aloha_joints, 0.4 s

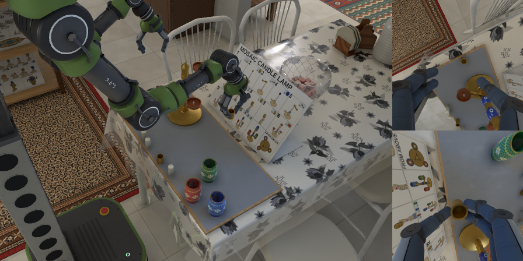R joints -10 22 75 -11 -64 -168, 642 -151 937, -10 -7 -99, -99 3 10, 18, tips 0 -18 145, 12 19 147, -12 16 146. L joints 13 6 106 27 -82 139, 541 275 1000, 0 0 -100, 85 -52 0, 66, tips 0 42 146, 12 -41 146, -12 -41 147. Torso joints 757. Base. Camera -51 -923 1892, 40 57 -72, 84 -54 3
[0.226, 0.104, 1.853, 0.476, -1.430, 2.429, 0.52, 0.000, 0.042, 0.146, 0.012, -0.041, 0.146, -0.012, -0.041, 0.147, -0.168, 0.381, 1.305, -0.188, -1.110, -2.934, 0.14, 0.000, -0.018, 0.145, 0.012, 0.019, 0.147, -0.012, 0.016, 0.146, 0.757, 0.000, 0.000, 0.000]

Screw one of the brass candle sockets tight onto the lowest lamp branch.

[0.392, -0.007, 1.954, 0.389, -1.362, 2.550, 0.52, 0.000, 0.042, 0.146, 0.012, -0.041, 0.146, -0.012, -0.041, 0.147, -0.235, 0.262, 1.696, -0.146, -1.383, -2.934, 0.02, 0.000, -0.006, 0.140, 0.012, 0.007, 0.143, -0.012, 0.006, 0.142, 0.757, 0.000, 0.000, 0.000]
